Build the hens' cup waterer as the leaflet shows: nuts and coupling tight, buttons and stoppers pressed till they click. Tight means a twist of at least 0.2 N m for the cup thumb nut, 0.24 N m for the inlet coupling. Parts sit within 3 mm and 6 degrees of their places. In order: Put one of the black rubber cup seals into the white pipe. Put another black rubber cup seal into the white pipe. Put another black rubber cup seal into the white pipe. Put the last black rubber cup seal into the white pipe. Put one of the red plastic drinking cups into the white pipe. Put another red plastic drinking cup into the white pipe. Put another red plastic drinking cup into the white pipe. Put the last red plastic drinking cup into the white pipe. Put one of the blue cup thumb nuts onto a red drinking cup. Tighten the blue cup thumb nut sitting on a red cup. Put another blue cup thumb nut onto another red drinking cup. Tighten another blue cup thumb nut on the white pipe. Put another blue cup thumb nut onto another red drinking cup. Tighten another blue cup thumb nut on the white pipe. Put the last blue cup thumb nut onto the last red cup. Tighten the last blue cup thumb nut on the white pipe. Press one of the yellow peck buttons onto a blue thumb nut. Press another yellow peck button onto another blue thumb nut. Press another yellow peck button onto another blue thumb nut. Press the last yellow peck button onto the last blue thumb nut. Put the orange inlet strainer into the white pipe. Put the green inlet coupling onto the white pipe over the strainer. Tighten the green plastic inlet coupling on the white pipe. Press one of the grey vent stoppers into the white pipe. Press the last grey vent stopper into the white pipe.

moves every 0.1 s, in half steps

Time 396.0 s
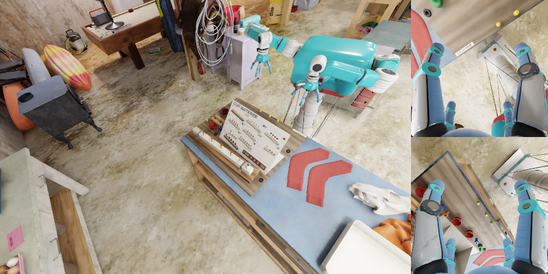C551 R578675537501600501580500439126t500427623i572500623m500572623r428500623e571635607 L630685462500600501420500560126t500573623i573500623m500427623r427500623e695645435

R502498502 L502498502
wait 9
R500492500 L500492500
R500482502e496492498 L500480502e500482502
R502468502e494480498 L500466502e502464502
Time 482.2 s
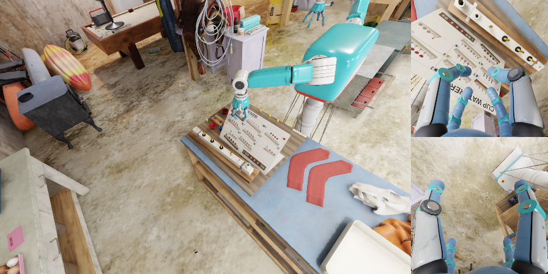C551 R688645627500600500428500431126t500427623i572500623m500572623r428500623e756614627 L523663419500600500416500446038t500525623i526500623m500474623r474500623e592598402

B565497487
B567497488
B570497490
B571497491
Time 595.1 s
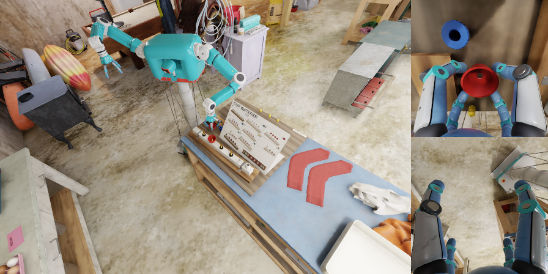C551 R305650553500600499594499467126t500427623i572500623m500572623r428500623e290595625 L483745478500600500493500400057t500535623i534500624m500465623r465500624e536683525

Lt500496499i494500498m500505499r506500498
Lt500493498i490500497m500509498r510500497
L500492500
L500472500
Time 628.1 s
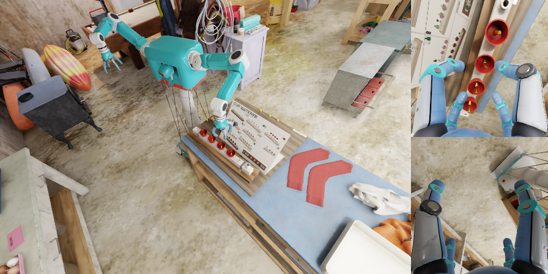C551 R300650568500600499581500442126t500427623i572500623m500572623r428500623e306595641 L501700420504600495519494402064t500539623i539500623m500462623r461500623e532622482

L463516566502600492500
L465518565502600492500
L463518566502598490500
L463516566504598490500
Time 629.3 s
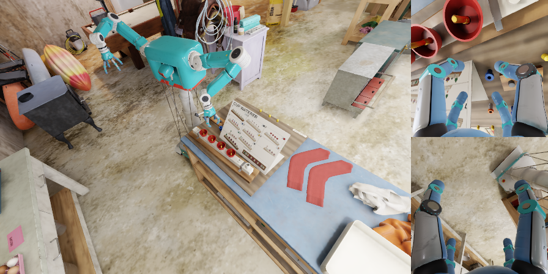C551 R300650568500600499581499442126t500427623i572500623m500572623r428500623e306595641 L486718462512599487415516549064t500539623i539500623m500462623r461500623e534620485

L543552534509598484500
L545550528509596484500
L545546522509596482500
L537540521507586484500
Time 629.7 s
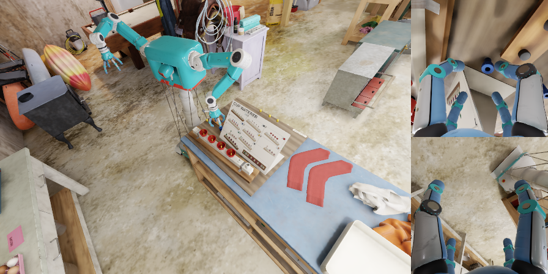C551 R300650568500600499581499442126t500427623i572500623m500572623r428500623e306595641 L495730468514598485473518595064t500539623i539500623m500462623r461500623e535623485

L527528515506566488500
L516516509506540492500
L506504504502516496500
hold
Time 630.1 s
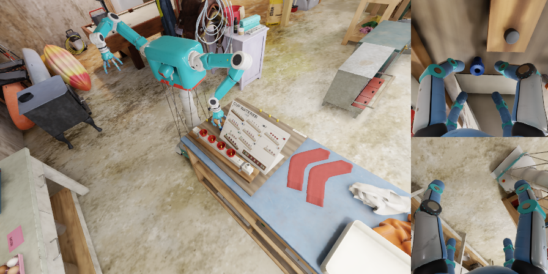C551 R300650568500600499581499442126t500427623i572500623m500572623r428500623e306595641 L499734470515598483507516598064t500539623i539500623m500462623r461500623e536625485

L502498502500500500500
hold
L500498500
L498502498t500492500i492500500m500508500r508500500
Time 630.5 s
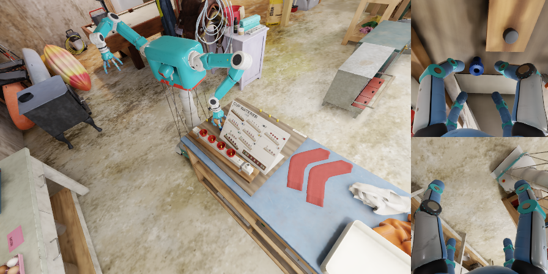C551 R300650568500600499581499442126t500427623i572500623m500572623r428500623e306595641 L499734471515598483507516598064t500539623i539500623m500462623r461500623e536625485

L496512496t500489500i488500500m500511500r511500500
L496520496t500489500i488500500m500511500r511500500
L498526498t500499500i497500499m500503500r502500500
L498526500t500495499i492500498m500508498r508500498
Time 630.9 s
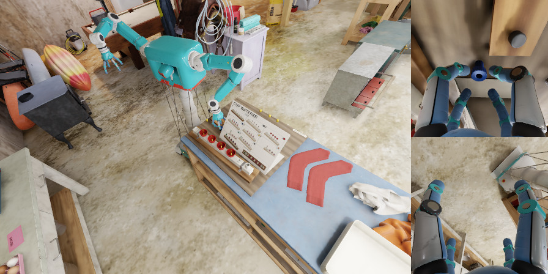C551 R300650568500600499581499442126t500427623i572500623m500572623r428500623e306595641 L498739470515598483507516598044t500529623i528500623m500472623r471500623e536630484

L500522500t500499500i499500500m500501500r501500500e496524490
L500514500t500496499i495500499m500505499r505500499e496514492
Lt500499501i500500501m500500501r500500501
Lt500499500i498500500m500502500r502500500
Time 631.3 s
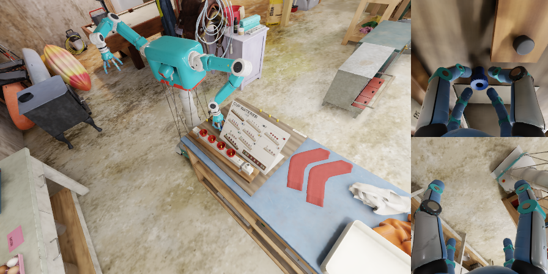C551 R300650568500600499581499442126t500427623i572500623m500572623r428500623e306595641 L498742470515598483507516599038t500526622i525500622m500475622r474500622e536634483

Lt500496499i493500498m500506498r506500498
Lt500499500i499500500m500501500r500500501
L500498500t500499501i499500501m500501501r500500501
Lt500492501i493500502m500507502r507500502
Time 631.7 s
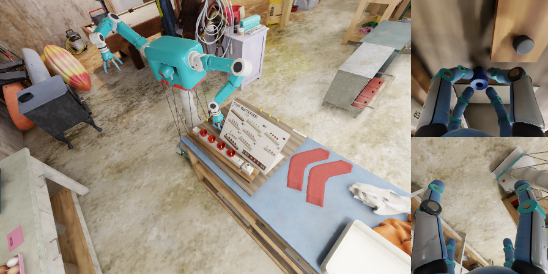C551 R300650568500600499581499442126t500427623i572500623m500572623r428500623e306595641 L498742470515598483507516598034t500524622i522500622m500478621r476500622e536634483

Lt500490501m500509501r510500501
Lt500498499i496500499m500504499r504500499
Lt500494498i490500496m500509496r510500496
Lt500495497
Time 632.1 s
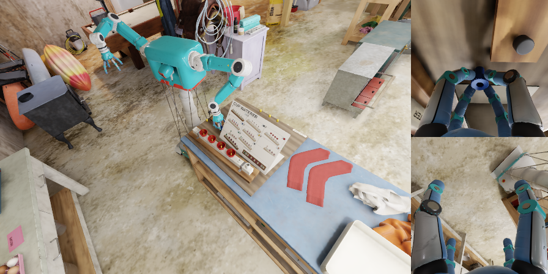C551 R300650568500600499581499442126t500427623i572500623m500572623r428500623e306595641 L498742470515598483507516598024t500519623i518500623m500482623r481500623e536634483

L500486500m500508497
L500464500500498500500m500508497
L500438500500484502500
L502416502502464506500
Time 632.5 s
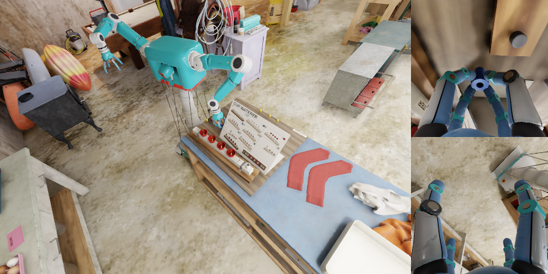C551 R300650568500600499581500442126t500427623i572500623m500572623r428500623e306595641 L498737470515598484505516599022t500518623i517500623m500483622r482500623e536627485

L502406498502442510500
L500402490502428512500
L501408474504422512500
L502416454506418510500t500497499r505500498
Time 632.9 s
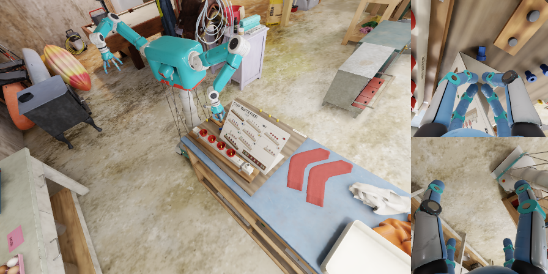C551 R300650569500600499581500442126t500427623i572500623m500572623r428500623e306595641 L498715467513599493453513587012t500514621i511500620m500489620r488500620e533607493

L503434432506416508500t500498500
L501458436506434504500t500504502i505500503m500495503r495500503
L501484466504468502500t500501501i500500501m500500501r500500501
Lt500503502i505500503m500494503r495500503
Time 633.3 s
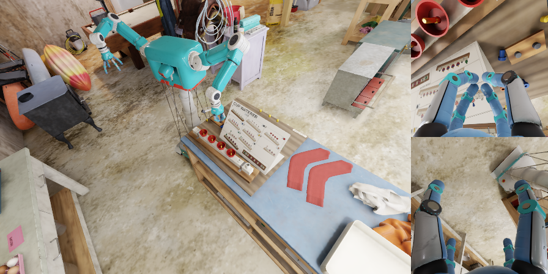C551 R300650568500600499581500442126t500427623i572500623m500572623r428500623e306595641 L499705455511599502418508557014t500515622i512500622m500488621r487500621e533606494

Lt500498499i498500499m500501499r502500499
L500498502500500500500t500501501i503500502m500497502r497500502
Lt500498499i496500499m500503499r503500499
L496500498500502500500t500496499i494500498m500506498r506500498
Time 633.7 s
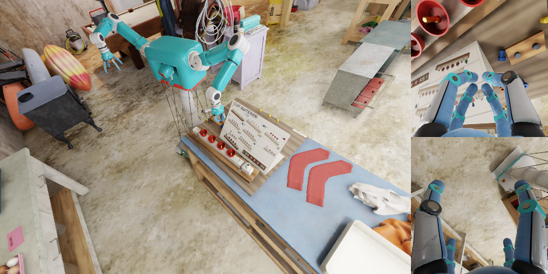C551 R300650568500600499581499442126t500427623i572500623m500572623r428500623e306595641 L499705455511599502418508557015t500515622i512500623m500487622r487500622e533606494

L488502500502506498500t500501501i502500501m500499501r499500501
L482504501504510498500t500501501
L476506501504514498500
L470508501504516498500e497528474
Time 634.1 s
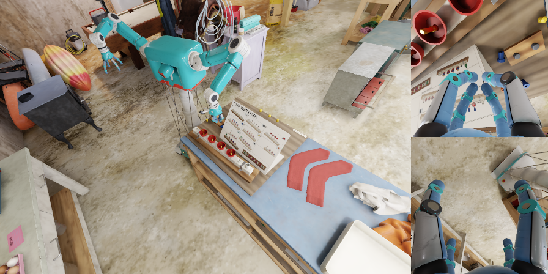C551 R300650568500600499581499442126t500427623i572500623m500572623r428500623e306595641 L495707455513599504422508563015t500514623i513500623m500487623r487500623e533611490

L464510501504518500500i501500500e497534472
L462512502506518500500e501546472
L460508502504518500500
L464508503502516500500
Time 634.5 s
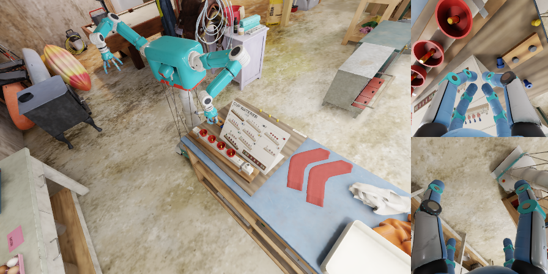C551 R300650568500600499581499442126t500427623i572500623m500572623r428500623e306595641 L487710455514599506432505573015t500515623i514500623m500486623r486500623e533620485

L464502499500514502500e509564484
L470502501500510504500e512570492
L482500499500504504500e516572501
L492494496498500504500e514574507
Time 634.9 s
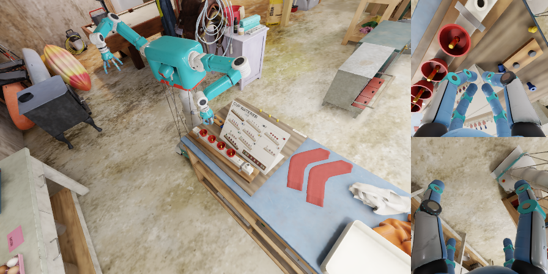C551 R300650568500600499581499442126t500427623i572500623m500572623r428500623e306595641 L480710455512599505437504578015t500515623i514500623m500486623r486500623e536635483

L502490496496496504500e519572517
L514490495496492502500e521570525
L524490495496488502500e521562531
L534488497496484500500e519558535
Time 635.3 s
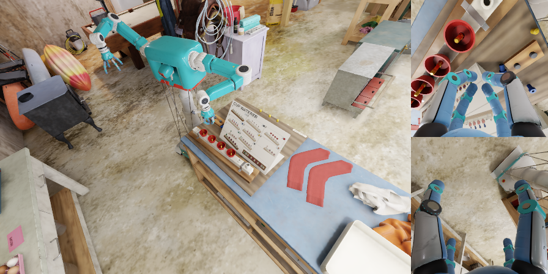C551 R300650568500600499581499442126t500427623i572500623m500572623r428500623e306595641 L483709454509600503433504574015t500515623i514500623m500486623r486500623e540650488

L542488498496482498500e518550537
L544488500498482498500e518540537
L546490504498484498500e516534537
L542490506498484498500e513528535
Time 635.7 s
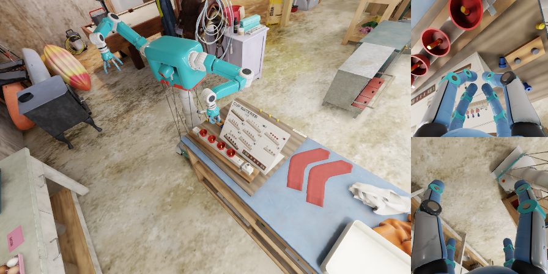C551 R300650568500600499581500442126t500427623i572500623m500572623r428500623e306595641 L492707454510600502423506564015t500515623i514500623m500486623r486500623e544659496

L536492507498486498500e509518528
L528494505500490496500e507514520
L518496503500494498500
L508496502
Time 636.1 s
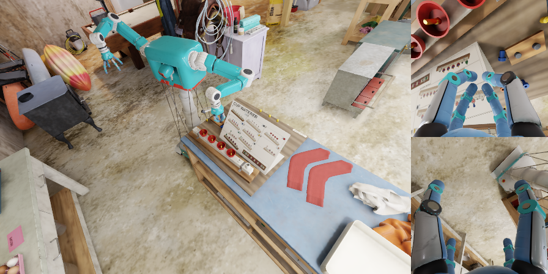C551 R300650568500600499581500442126t500427623i572500623m500572623r428500623e306595641 L498705455511599502419508558015t500515623i514500623m500486623r486500623e546663501

hold
hold
hold
hold
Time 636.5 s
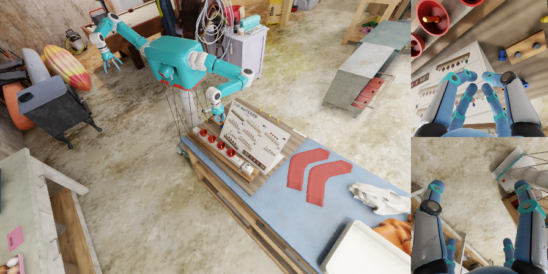C551 R300650568500600499581499442126t500427623i572500623m500572623r428500623e306595641 L499705455511599502418508557015t500515623i514500623m500486623r486500623e546663502

L502518508500512498500i499500500m500501500r501500500e506490508
L505536516500526498500t500496498i494500497m500506497r506500497e513478516
L501536530500544498500t500498500i499500500m500501500r501500500
L496528540498558498500t500497499i496500498m500504498r505500498
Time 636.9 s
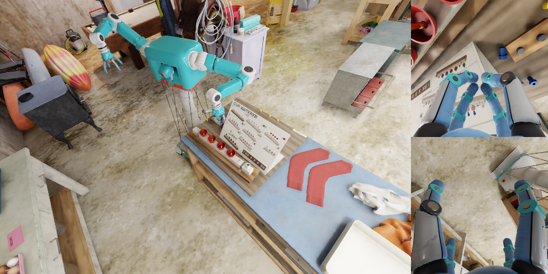C551 R300650568500600499581499442126t500427623i572500623m500572623r428500623e306595641 L499711458513599500431509572010t500512622i511500622m500489622r489500622e548660505

L494530548498564496500t500497498i494500497m500506497r506500497
L496536552498566494500t500501501i502500501m500498501r498500501
L502544548500566494500
L508548544500566492500e512502540
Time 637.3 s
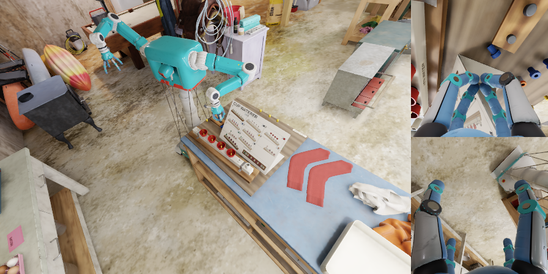C551 R300650569500600499581499442126t500427623i572500623m500572623r428500623e306595641 L499720469514599492475511596010t500512622i511500622m500489622r489500622e551659512

L512546538500564492500m500498501r498500501e507500534
L517544531500564490500e507486526
L535542531502564488500
L553540530502562488500
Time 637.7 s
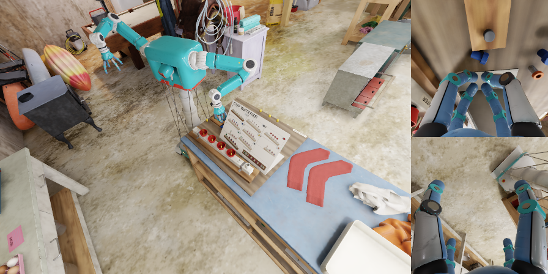C551 R300650568500600499581500442126t500427623i572500623m500572623r428500623e306595641 L503730476516598485524511596013t500513623i513500623m500487623r487500623e554655520

L555526520500550490500
L544508510500534494500
L524500503500518496500
L508498500
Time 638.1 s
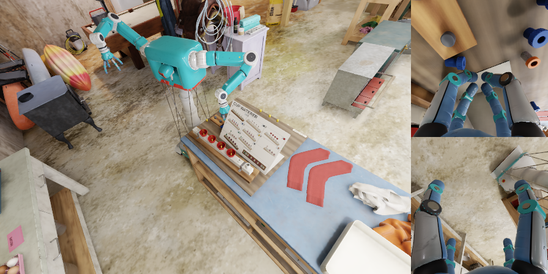C551 R300650569500600499581500442126t500427623i572500623m500572623r428500623e306595641 L513734479516597481550509586013t500513623i513500623m500487623r487500623e556647526

hold
hold
L500516500
L500534500502498502500
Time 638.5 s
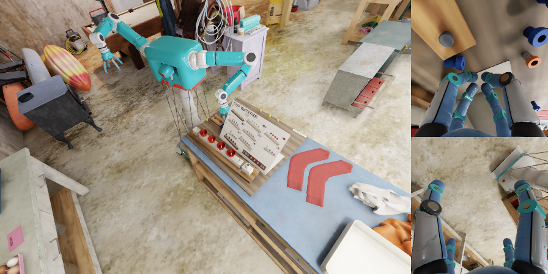C551 R300650569500600499581499442126t500427623i572500623m500572623r428500623e306595641 L513735479517597481551508586013t500513623i513500623m500487623r487500623e555648525

L502542498
L502542498502500502500
L498538498
L492532496
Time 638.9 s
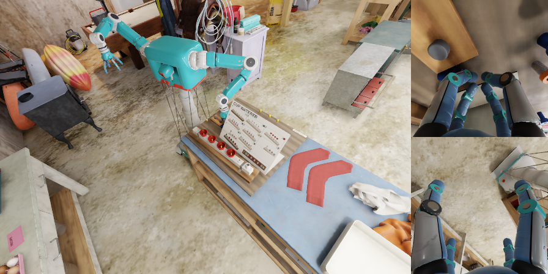C551 R300650569500600499581499442126t500427623i572500623m500572623r428500623e306595641 L513745479516597482550508586013t500513623i513500623m500487623r487500623e554654524

L488518492
L486504489e494522490
L483498487e496516488
L482496489e493516486
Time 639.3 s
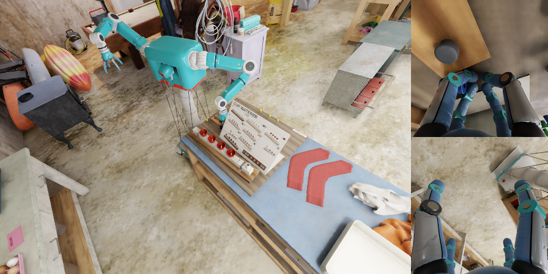C551 R300650569500600499581499442126t500427623i572500623m500572623r428500623e306595641 L510747477516597482550508586013t500513623i513500623m500487623r487500623e553659521

L482496489
L482498489
L484498489
L484498489
